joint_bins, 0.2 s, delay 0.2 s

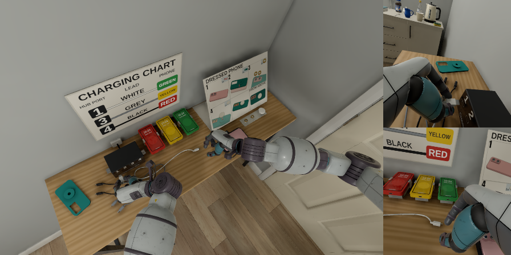R joints 47 40 -52 109 22 -68 80, 704 -109 70, 13 35 -93, 95 -30 2, 9, tips 21 37 153, 23 79 155, 9 54 93. L joints 60 37 -68 92 5 -97 162, 797 285 53, 71 5 -70, 11 -99 4, 1, tips 20 -41 153, 26 -71 156, 9 -55 79. Torso joints 549. Base. Camera 481 244 926, 36 -36 -86, -58 -81 9

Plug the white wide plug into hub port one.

128 128 128 128 128 128 128 19 128 128 128 128 128 128 128 128 128 128 128 128 128 128 128 128 0 128 128 128 128 128 128 128 128 128 128 128 128 128
